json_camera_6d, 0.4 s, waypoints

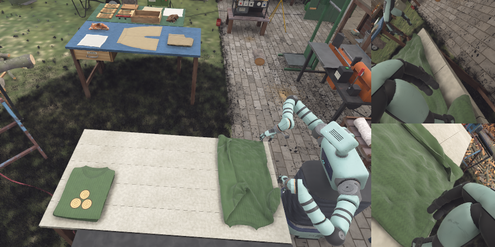R 587 124 1700, -5 68 73, -100 -7 0, 40, tips 13 13 104, 18 65 105, 4 65 105. L 597 388 1439, -4 69 73, 4 73 -68, 41, tips 13 -12 104, 18 -66 105, 3 -66 105. Base. Camera 1372, 4 -68 -73
{"right": {"position": [0.587, 0.124, 1.700], "rotation": [-0.046, 0.733, -0.679, -0.998, -0.066, -0.004], "gripper": 0.040, "thumb": [0.013, 0.013, 0.104], "index": [0.018, 0.065, 0.105], "middle": [0.004, 0.065, 0.105]}, "left": {"position": [0.597, 0.388, 1.439], "rotation": [0.998, -0.003, 0.059, 0.042, 0.728, -0.684], "gripper": 0.041, "thumb": [0.013, -0.012, 0.104], "index": [0.018, -0.066, 0.105], "middle": [0.003, -0.066, 0.105]}, "base": [0.000, 0.000, 0.000]}

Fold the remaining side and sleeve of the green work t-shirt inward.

{"right": {"position": [0.584, 0.164, 1.745], "rotation": [-0.046, 0.728, -0.684, -0.998, -0.063, 0.000], "gripper": 0.040, "thumb": [0.012, 0.013, 0.104], "index": [0.018, 0.065, 0.106], "middle": [0.004, 0.065, 0.105]}, "left": {"position": [0.591, 0.434, 1.490], "rotation": [0.998, 0.003, 0.065, 0.042, 0.732, -0.680], "gripper": 0.042, "thumb": [0.013, -0.012, 0.104], "index": [0.018, -0.066, 0.105], "middle": [0.003, -0.067, 0.105]}, "base": [0.000, 0.000, 0.000]}
